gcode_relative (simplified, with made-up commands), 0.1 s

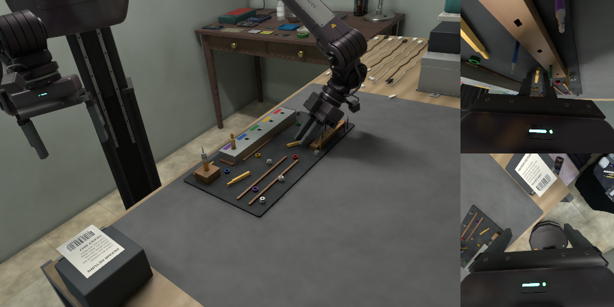R 460 -53 221, 16 7 -99, -16 -98 -10, 110. L 376 476 21, -3 -64 -77, 100 -5 0, 20. Base. Camera 1133 91 539, -82 20 -54, 31 94 -13

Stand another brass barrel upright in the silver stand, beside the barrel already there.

T2 G91 G1 X0.0 Y0.0 Z0.0 A0.0 B0.0 C0.0 S0.4
